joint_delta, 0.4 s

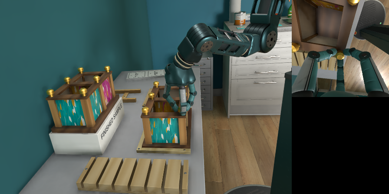R joints -100 10 98 -34 -87 -123, 73 394 154, -1 0 -100, -78 -62 1, 21, tips 0 -20 152, 15 9 152, -16 9 152. Torso joints 833. Base. Camera -560 735 525, 86 -30 -40, -37 -92 -11

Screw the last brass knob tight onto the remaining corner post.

R491512486470461561505t500498501i503502501m499501500 B500500500
